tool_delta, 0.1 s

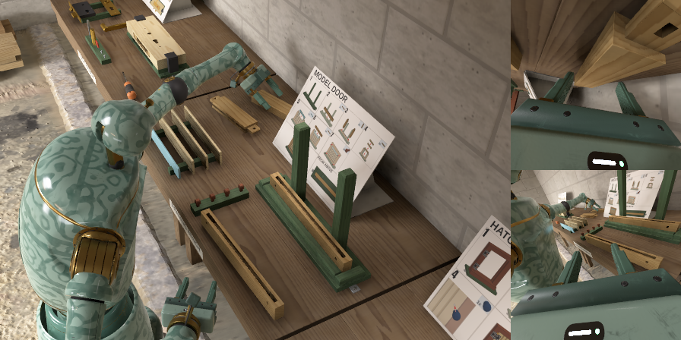R -126 1138 920, 16 16 97, 99 1 -16, 54. L 66 1283 1886, 66 67 -34, 52 -8 85, 78. Base. Camera 1323, 0 65 76, 100 0 0

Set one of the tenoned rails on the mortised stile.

R500500500 L503501515500500500500 B500500500
